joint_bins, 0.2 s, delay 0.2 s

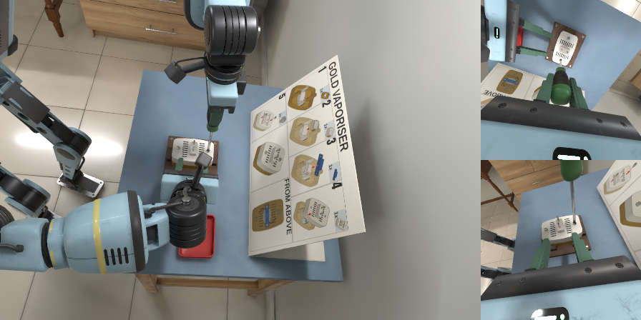R joints 93 9 -70 49 -64 75 -84, 569 47 93, -30 76 -58, 93 36 0, 42. L joints 120 23 -85 79 91 -96 84, 578 117 220, 0 -1 -100, -48 88 -1, 29. Torso joints 398. Camera 689 -266 758, -3 49 -87, 91 38 18

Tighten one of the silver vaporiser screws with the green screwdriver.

128 128 128 128 128 128 128 97 128 128 128 126 129 128 37 1 128
